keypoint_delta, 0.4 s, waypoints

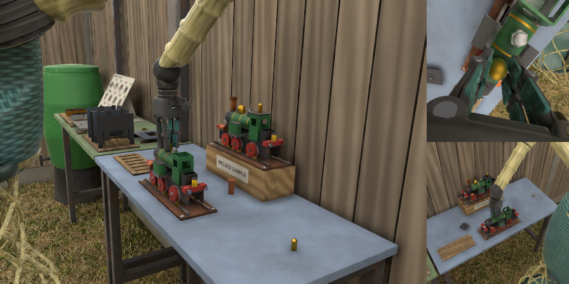R -140 315 1166, 0 100 0, -70 0 -72, 24. Base. Camera 484, 0 26 97, 100 -2 0

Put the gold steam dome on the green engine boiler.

R500503500493500492508500508 B500500499
